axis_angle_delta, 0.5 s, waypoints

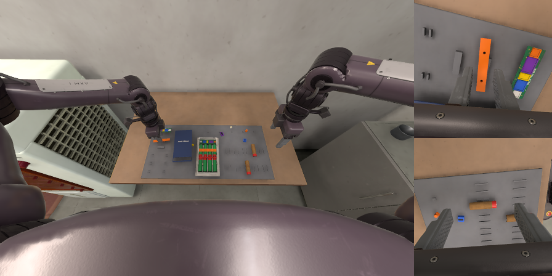R 426 -280 158, 0 0 -100, -100 1 0, 80. L 490 233 47, 0 0 -100, 99 14 0, 26. Base. Head 0 58. Camera 125 0 625, 53 0 -85, 0 -100 0

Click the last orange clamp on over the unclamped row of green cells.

right position: 0.0 0.0 0.0
left position: 0.0 0.0 -2.2
base: 0.0 0.0 0.0
